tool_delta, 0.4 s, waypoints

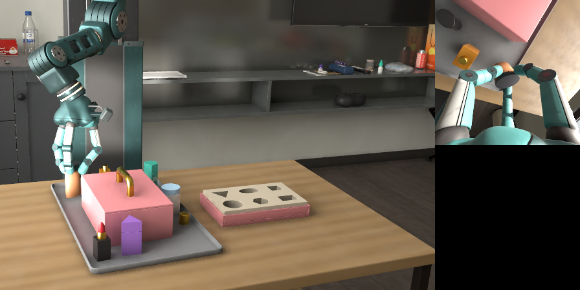R -300 443 1233, -2 95 -31, -90 -15 -42, 27, tips 0 -19 152, 19 11 152, -21 12 152. Base. Camera 514, 1 29 96, 100 -5 0

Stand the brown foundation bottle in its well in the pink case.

R501501495500500501484t500508497i492496496m510494496 B500500500
